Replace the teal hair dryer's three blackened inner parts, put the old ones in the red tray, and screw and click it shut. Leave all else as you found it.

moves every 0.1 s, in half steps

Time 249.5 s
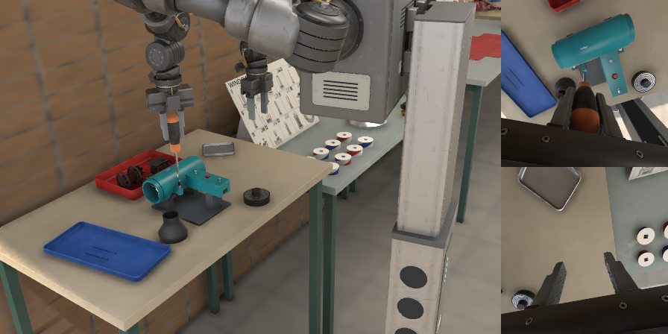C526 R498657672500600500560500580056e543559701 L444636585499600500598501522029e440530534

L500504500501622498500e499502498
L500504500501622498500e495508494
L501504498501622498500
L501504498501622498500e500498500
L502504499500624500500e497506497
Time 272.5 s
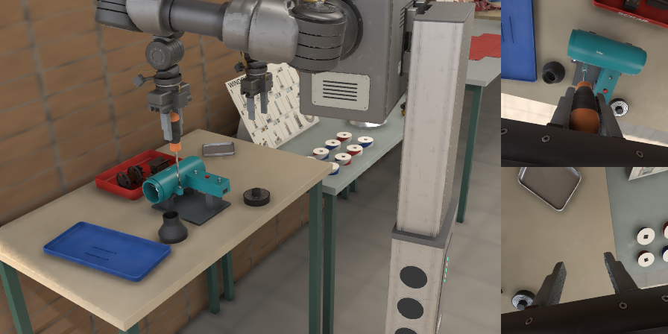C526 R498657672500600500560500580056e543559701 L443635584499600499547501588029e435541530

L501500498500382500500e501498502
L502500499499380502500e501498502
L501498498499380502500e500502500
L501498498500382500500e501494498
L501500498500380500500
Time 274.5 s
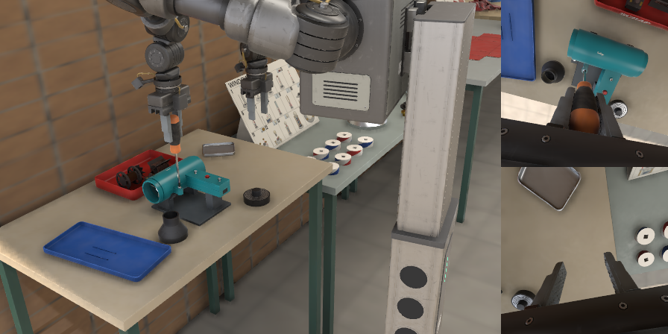C526 R498657672500600500560500580056e543559701 L443636585500600499563501578029e439532534

L502504501502608501500e502494501
L502504501502608501500
L500504500501608498500e497506497
L500504500501610498500
L500504500501610498500e499502498
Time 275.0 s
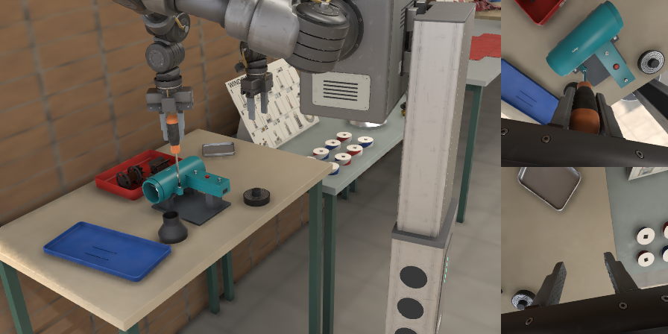C526 R498657672500600500560500580056e543559701 L444636585500600500600500491029e440530534

L502504499500604500500e499502498
L502504499500568500500
L500504500500528500500
L500504500500510500500
hold
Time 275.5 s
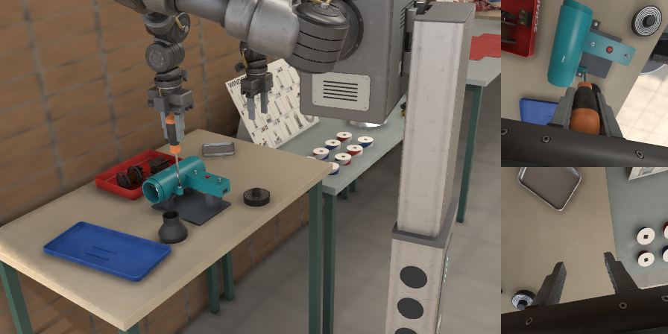C526 R498657672500600500560500580056e543559701 L444636585500600500585500447029e440530534

hold
L500498500
L500492500
L500478500
L500460500500500500500
L503444503500484500500
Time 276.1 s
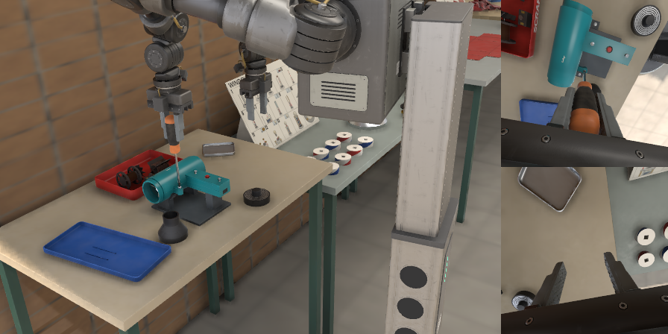C526 R497657673500600500560500580056e543559701 L443634585501600501585500447029e440528533

L510444503499464502500
L511470505500438500500
L505486510500416500500
L503498511498402499500
L505502512498396499500
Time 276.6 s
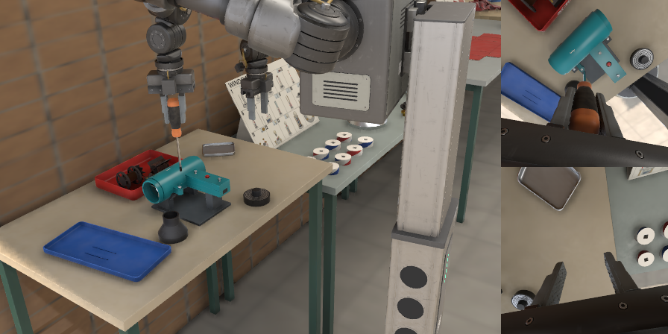C526 R498657672500600500560500580056e543559701 L445626587500600500600500506029e440527533

L509502511500392500500
L513500512500390500500e496518505
L511498512500392500500
L509500511500392500500
L507502512500390500500
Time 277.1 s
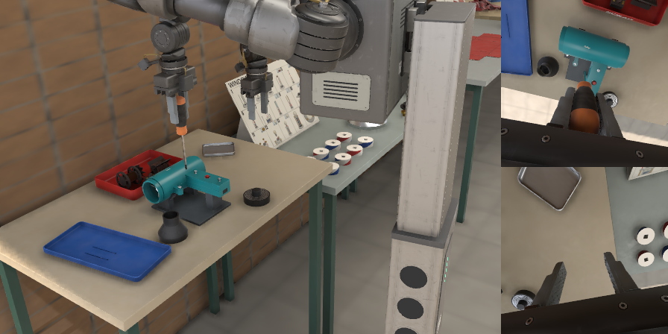C526 R498657672500600500560500580056e543559701 L448626590500600500548500588029e439533534

L507502512500390500500e504506514
L509500513498390499500e508498517
L511498512498392499500e506502514
L511500512499390502500e506502514
L509500513499390502500e505504512
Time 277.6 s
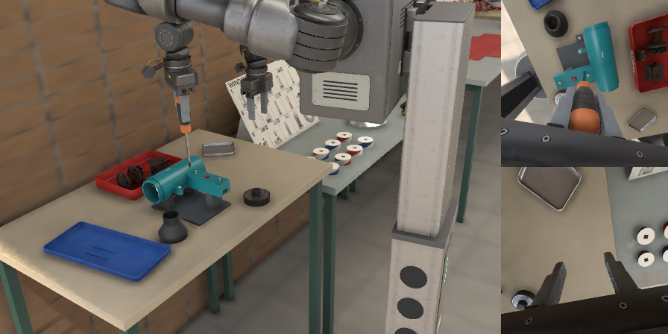C526 R498657672500600500560500580056e543559701 L450626593500600500450501587029e440534538

L509500513500390500500e508496515
L509500511500390500500e507498512
L509500511500390500500e507498512
L509500511498392499500e507500512
L507498511498402499500e505506512
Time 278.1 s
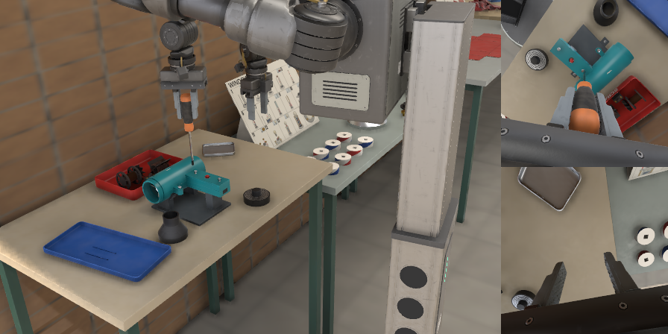C526 R498657672500600500560500580056e543559701 L453627597501600499400501503029e442534541

L505500510500416500500e505498510
L504500507500438500500e506492508
L503500503500462500500
L502502501500482500500
L501504498
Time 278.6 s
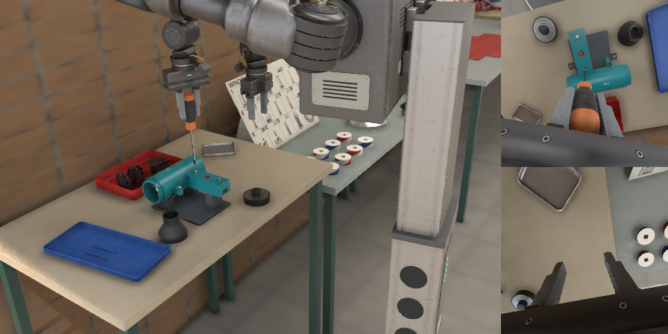C526 R498657672500600500560500580056e543559701 L454627598501600499411501455029e443535543

hold
hold
hold
L502514501499456502500
L502526501499420502500
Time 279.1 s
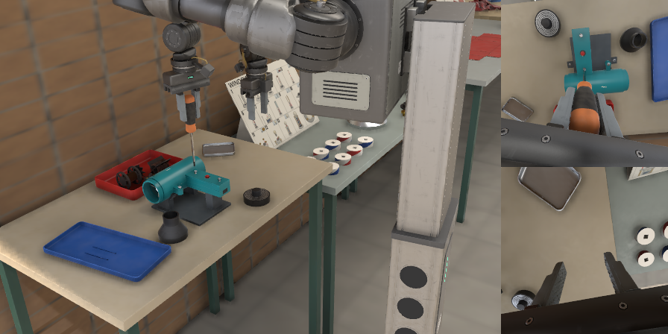C526 R498657672500600500560500580056e543559701 L454629598501600499423500436029e442536543

L502528499500440500500
L498520499500484500500
L498510499500530500500e505494506
L501508498500564500500e507484506
L501506498500592500500e508482509
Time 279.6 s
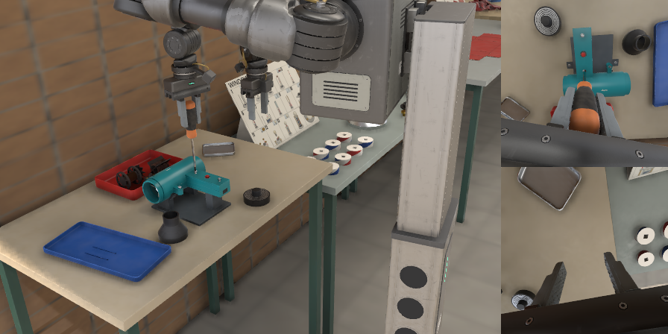C526 R498657672500600500560500580056e543559701 L454632598501600499415500448029e442539544

L498506499500610500500
L498506499500618500500
L498504501500618500500e514470510
L498504501500618500500
L498504501500620500500
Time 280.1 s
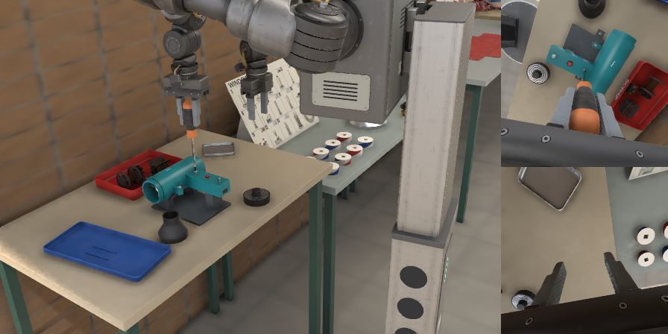C526 R498657672500600500560500580056e543559701 L453632598500600499413501550029e445532546

L499504502500618500500e517472513
L499504502500618500500
L499504502502618501500
L499504502502618501500
L499504502500618500500e507492506
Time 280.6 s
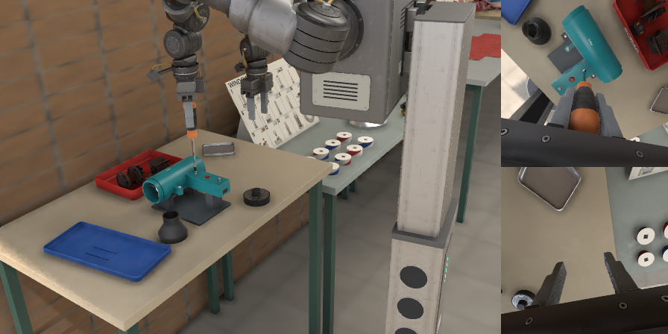C526 R498657672500600500560500580056e543559701 L453632599499600499503501600029e449526549

L499504502500620500500e498504499
L499504502500618500500
L500504500502618501500e499500498
L502504501502618501500e497502497
L500504500501620498500e495506496
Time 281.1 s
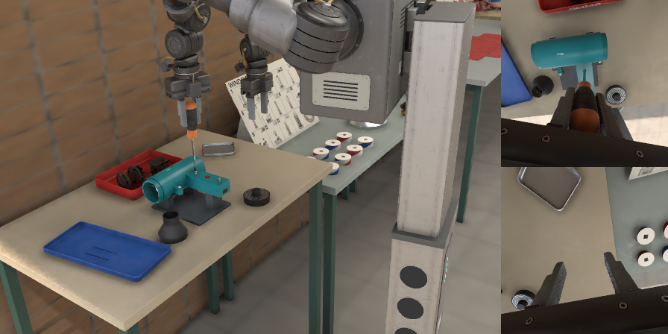C526 R498657672500600500560500580056e543559701 L454632599499600500590501543029e449525549

L500504500501620498500e496508499
L500504500501618498500e497504497
L502504501500618500500e497504497
L502504499500618500500
L501504498501620498500e498504499
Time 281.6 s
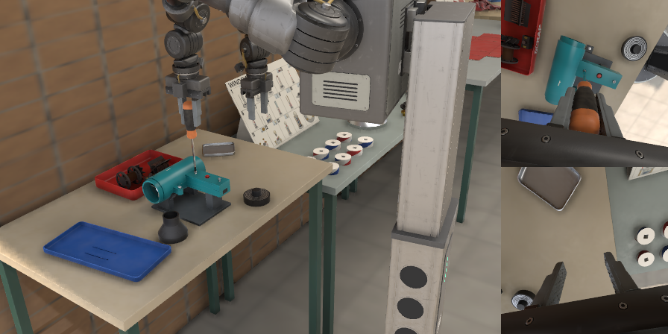C526 R498657672500600500560500580056e543559701 L454633599500600501587500450029e449525549

L501504498501620498500
L501504498501620498500e498504499
L501504498500618500500
L501504498500618500500
L499504498500610500500
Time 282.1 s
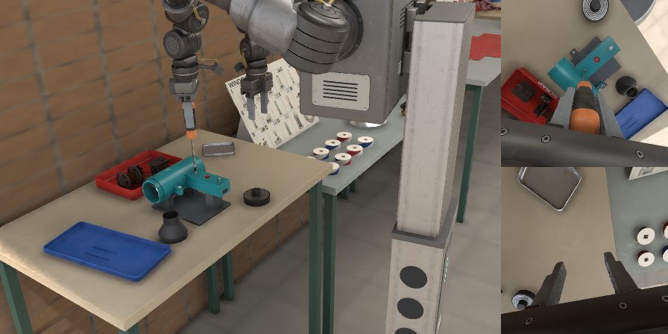C526 R498657672500600500560500580056e543559701 L454633598501600500486500401029e450523549

L500504500500570500500
L500504500500528500500
hold
L498504499500502500500
hold
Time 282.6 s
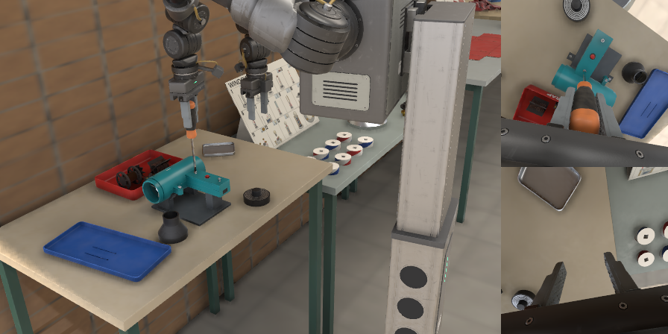C526 R498657672500600500560500580056e543559701 L454633598501600500465500406029e452522550

L500504500500498500500
L500496500500484500500
L500490500500462500500
L500490500500428500500
L501496498500398500500
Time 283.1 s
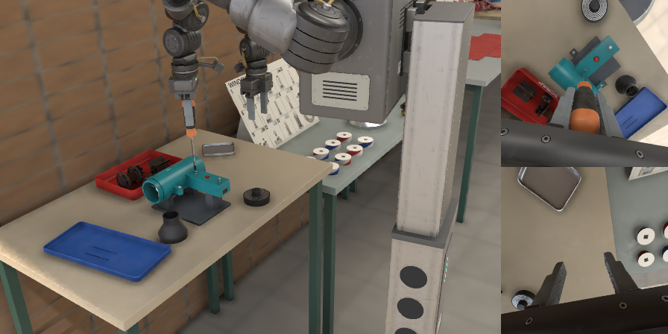C526 R498657672500600500560500580056e543559701 L454631599501600500505500400029e450522549

L500500500502384501500
L499500502501380502500
L499500502500380500500
L500500500500380500500
L500500500500382500500
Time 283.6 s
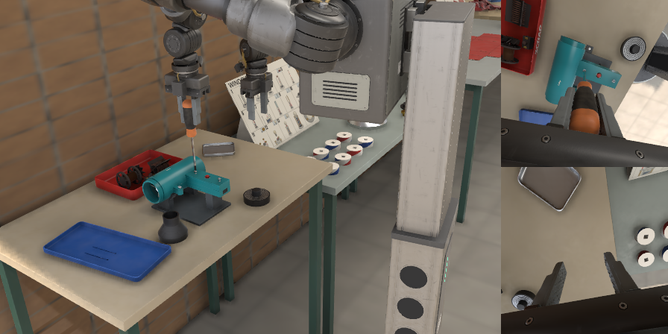C526 R498657672500600500560500580056e543559701 L454631599500600501592500460029e445530545

L500500500500380500500
L498500499499382502500e492522498
L498500499499380502500
L500500500500380500500
L500500500500380500500e493524496
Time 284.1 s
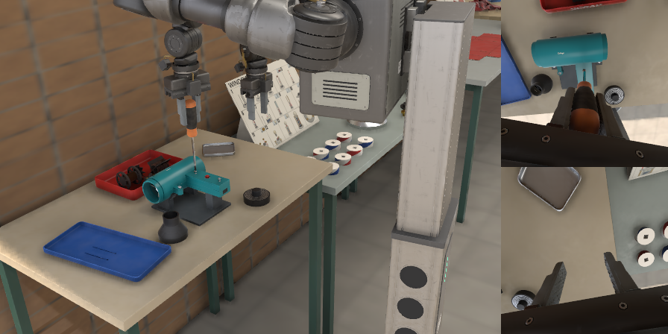C526 R498657672500600500560500580056e543559701 L453631599499600500576500565029e442537544

L499500498500380500500e501502502
L499500498499382502500
L501498498499380502500e503494503
L501500498500380500500
L501498498500380500500e500498500
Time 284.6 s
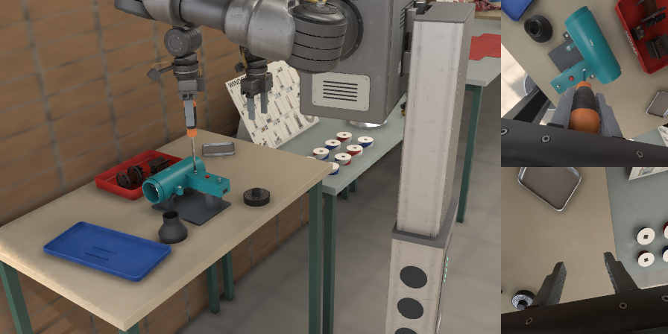C526 R498657672500600500560500580056e543559701 L453632599499600499476501597029e442539544

L501500498500378500500e500498500
L501500498500380500500e502492501
L502502499500386500500
L502504499499412502500
L501510498500450500500
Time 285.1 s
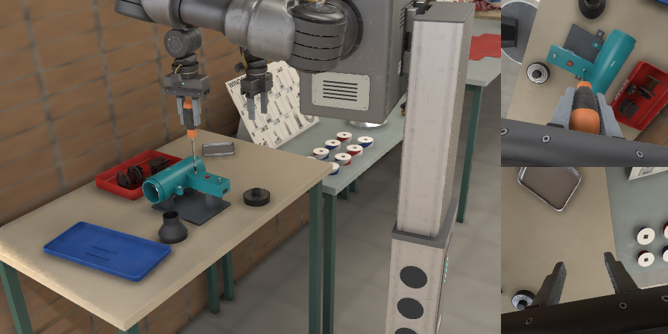C526 R498657672500600500560500580056e543559701 L454632598500600498407500536029e442540544

L498508499500504500500
L498506499500554500500
L500506500500592500500
L499506502500614500500
L499506502500622500500
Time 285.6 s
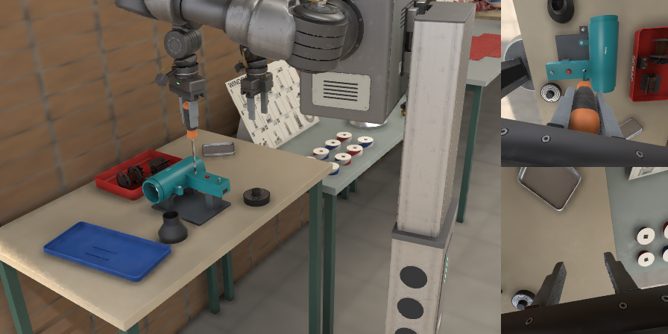C526 R498657672500600500560500580056e543559701 L453633598500600499449501586029e443538545

L499506502500622500500e510474507
L499506502500622500500
L499506502500624500500
L499506502500624500500e512472508
L499506502500624500500
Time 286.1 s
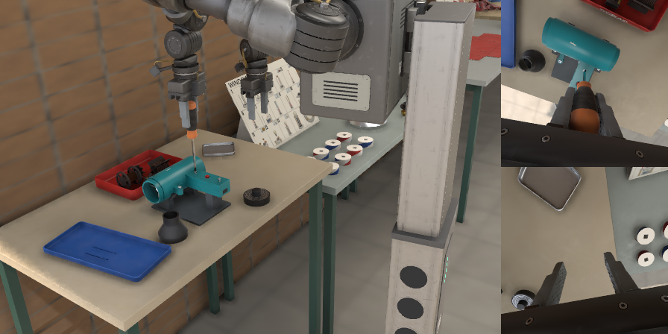C526 R498657672500600500560500580056e543559701 L453633599499600499546501589029e446531547

L502504501500624500500
L502504501500624500500
L502504501501624498500
L502504501501624498500e505492504
L502504499500624500500e498504499
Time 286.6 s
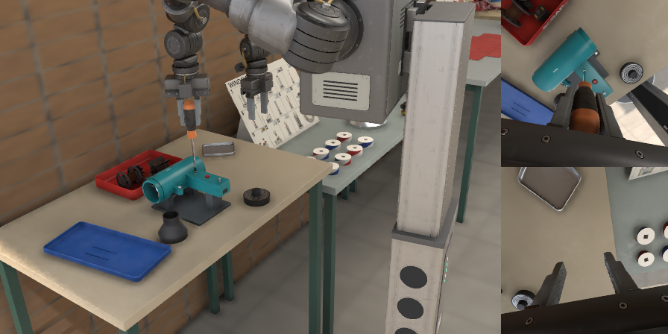C526 R498657672500600500560500580056e543559701 L454633599500600500600500497029e449525549

L502504499500624500500
L501504498501622498500e497502497
L501504498501624498500e498504499
L501504498501624498500e496508499
L501504498500622500500
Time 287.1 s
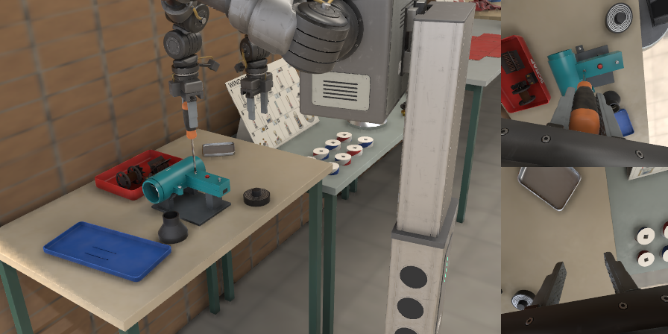C526 R498657672500600500560500580056e543559701 L454633599501600501530500405029e448525548

L501504498500624500500
L498504499500616500500
L500504500500574500500
hold
L500504500500506500500
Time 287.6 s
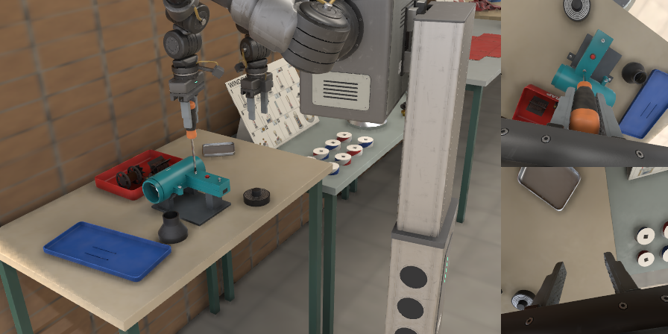C526 R498657672500600500560500580056e543559701 L454633598501600500466500406029e451522550

hold
L500504500500500500500
L500496500500484500500
L500490500500464500500
L500490500500430500500
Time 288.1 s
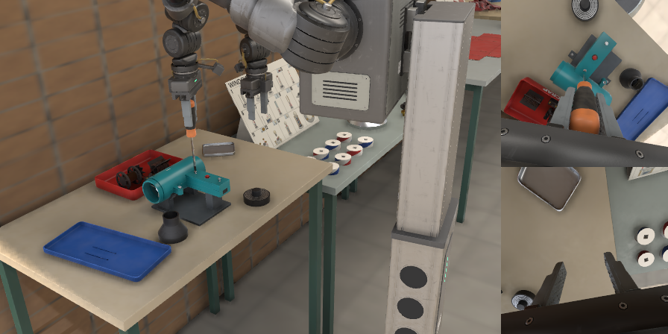C526 R498657672500600500560500580056e543559701 L454632599501600500485500401029e451522549

L500496500500398500500
L500500500499382502500
L500500500499382502500
L499500502502380501500
L499500502502380501500
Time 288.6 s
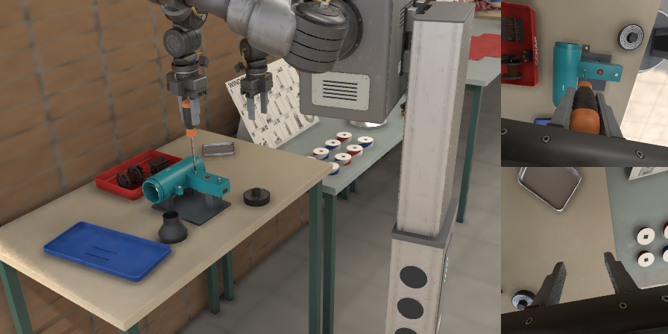C526 R498657672500600500560500580056e543559701 L454631599500600501581500441029e446529546

L500500500500380500500
L500500500500380500500
L500500500499380502500
L500500500499380502500e494522498
L498500499500382500500
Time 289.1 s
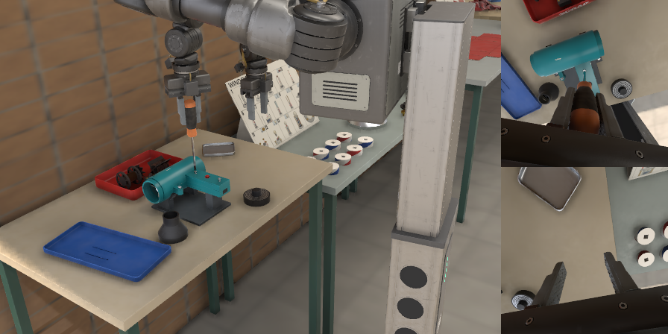C526 R498657672500600500560500580056e543559701 L453631599499600501589501546029e443536544

L499500498500380500500e496516499
L499500498500380500500e501500502
L501500498500380500500
L501498498500380500500e501500502
L501500498499380502500e501498502
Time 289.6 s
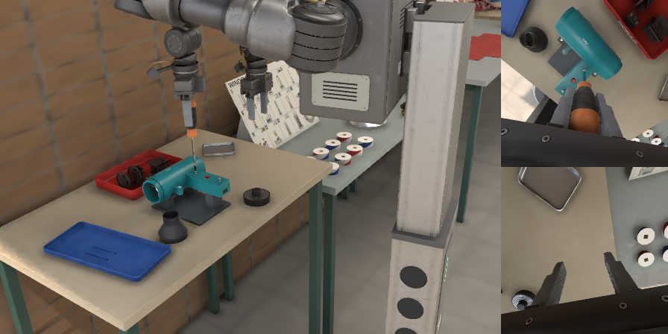C526 R498657672500600500560500580056e543559701 L453631599499600499497501600029e442539544

L501500498499380502500e501498502
L501500498500382500500e500500500
L501498498500382500500e502494501
L501500498500386500500
L502506499500412500500
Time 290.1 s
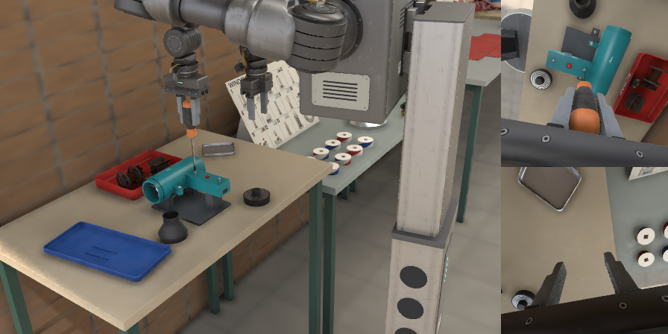C526 R498657672500600500560500580056e543559701 L453632598500600499411501546029e442539544

L500512500500448500500
L498508499500504500500
L500504500500554500500
L500504500500592500500
L499504502500614500500
